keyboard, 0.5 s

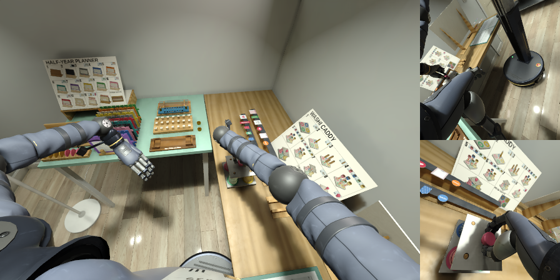R 154 676 431, 0 100 1, 99 0 -15, 31, tips 13 21 124, 24 66 126, 6 67 126, -10 43 56, -22 42 50. L -325 629 358, 0 100 0, -83 0 56, 96, tips 15 34 108, 21 -127 110, 4 -128 111, -12 -128 107, -30 -123 86. Base. Head 12 50. Camera 799, 0 77 64, 100 0 0

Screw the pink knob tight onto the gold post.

R> a1 z7 thumb 1 1 0 index 0 5 0 middle 0 5 0 ring 0 -3 7 little 0 -2 6
